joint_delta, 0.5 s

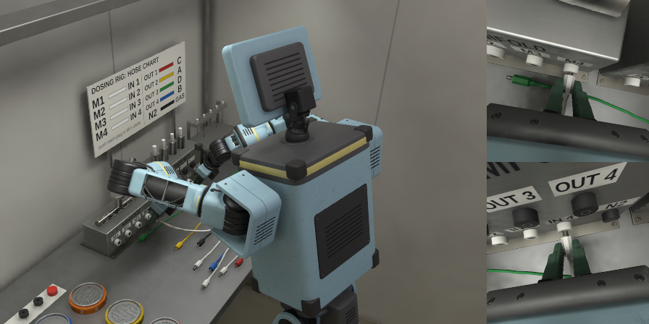R joints 96 25 -104 88 55 -54 60, 589 -85 50, 49 15 -86, 31 -95 1, 15. L joints 111 29 -126 107 -127 64 -69, 514 177 48, 47 14 -87, 29 -96 0, 15. Torso joints 488. Base. Camera -767 1066 1218, 59 -62 -51, -70 -71 4

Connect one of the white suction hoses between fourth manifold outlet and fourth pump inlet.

R496481504457516511474485 L493495503442516471456485 B499500500
